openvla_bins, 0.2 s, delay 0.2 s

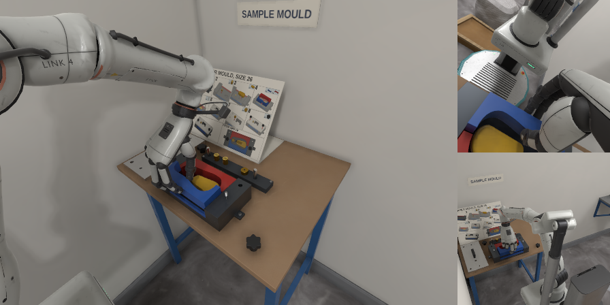R -136 83 638, 10 75 66, -69 53 -50, 26, tips 21 41 176, 35 88 179, 10 90 178, -14 61 80, -31 59 72. Base. Camera 525, -6 -80 -59

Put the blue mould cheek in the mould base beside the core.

128 133 131 129 128 127 22 128 128 128 128 128 128 128 128 128 128 128 128 128 128 128 128 128 128
